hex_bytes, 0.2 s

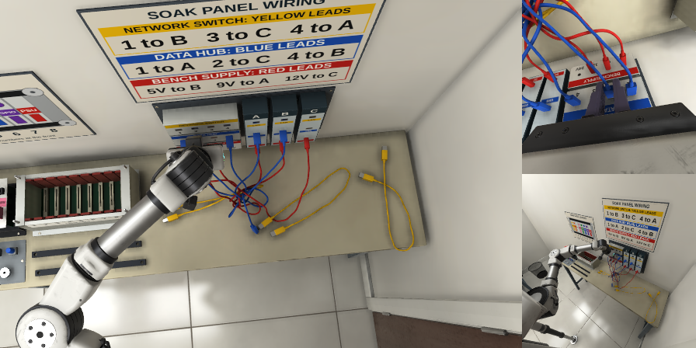R -134 996 312, -4 88 47, -100 0 -10, 15. Base. Camera 1189, 0 97 25, 100 0 0

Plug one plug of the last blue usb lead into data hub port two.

7BF7FB8247EB7E4811FFF800800800
